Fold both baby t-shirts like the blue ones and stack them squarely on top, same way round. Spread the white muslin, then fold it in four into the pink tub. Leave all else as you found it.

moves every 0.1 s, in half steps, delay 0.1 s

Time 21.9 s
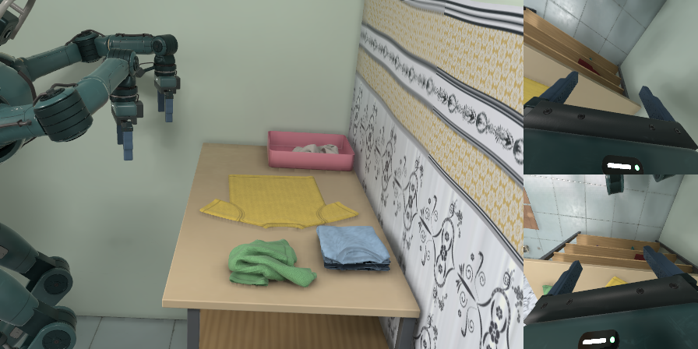C521 R420620576500600500466500594110e409576503 L430624674500600499465501594110e363579707

hold
R500496500 L500496500
R500482500e500482500 L500482500e500482500
R500464500e500464500 L500464500e500464500
R500450500e500452500 L500450500e500452500
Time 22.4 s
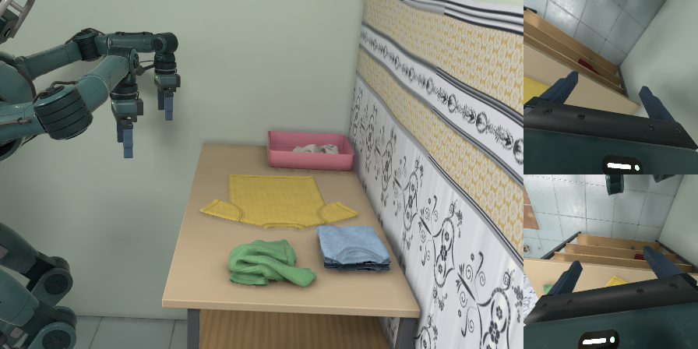C521 R420617576500600500466500594110e409575503 L430622674500600499465501594110e363578707

R500446500e501452502 L500446500e501450497
R500450500e501454502 L500450500e501454497
R500454500e500456500 L500454500e500456500
R500456500e500456500 L500456500e500458500
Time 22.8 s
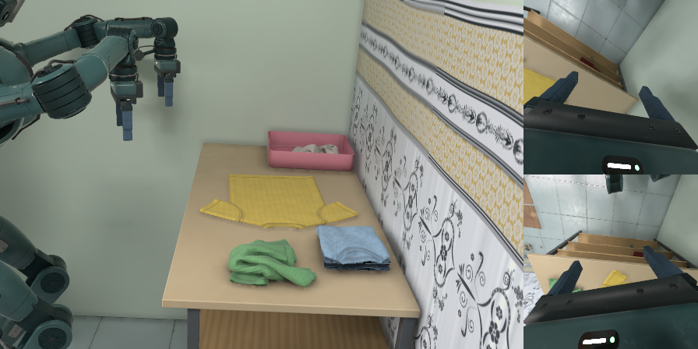C521 R420606576500600500466500594110e409565503 L430611674500600499465501594110e363567706

R500462500e500458500 L500462500e500458500
R500476500e501464497 L500476500e499466503
R500492500 L500492500
hold
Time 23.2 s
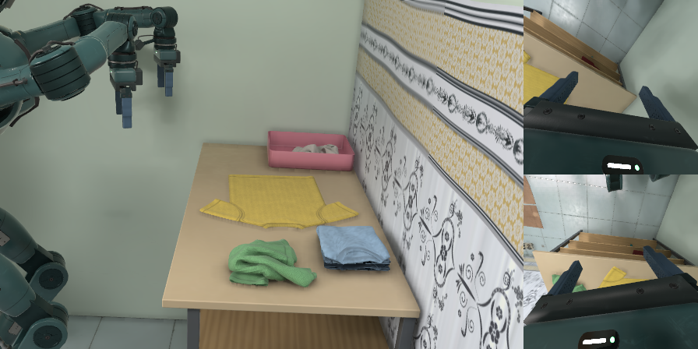C521 R420600576500600500466500594110e409557503 L430604674500600499465501594110e363559707

hold
hold
hold
B503499498
